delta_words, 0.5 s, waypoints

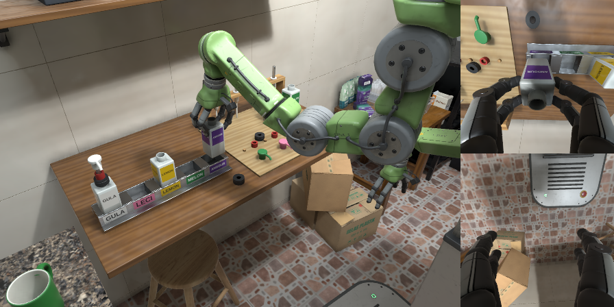R 552 871 928, 0 100 0, -85 0 -53, 126, tips 18 -74 147, 18 74 147, -18 74 147, -18 -74 147. L -72 516 869, -12 98 17, -80 0 -60, 45, tips 18 30 146, 18 -31 146, -18 -31 146, -18 31 146. Base. Camera 1584, -2 58 81, 100 3 0

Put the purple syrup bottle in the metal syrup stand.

R right 0 L left 6 down 2 near 8 cw 1 close 15t500473490i500540484m500538484r500461484 B500500500
